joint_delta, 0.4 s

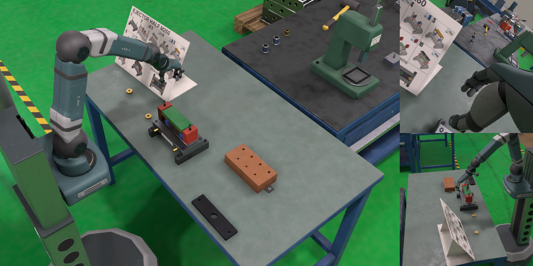R joints -13 11 118 16 14, 554 134 233, -5 13 -99, 100 3 -4, 48, tips 15 16 125, 24 79 126, 6 80 125. Torso joints 644. Base. Camera -210 -1077 1411, 42 55 -72, 79 -61 -1

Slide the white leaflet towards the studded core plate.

R464607273644531482t500508499i500493500m500493499 B500500500
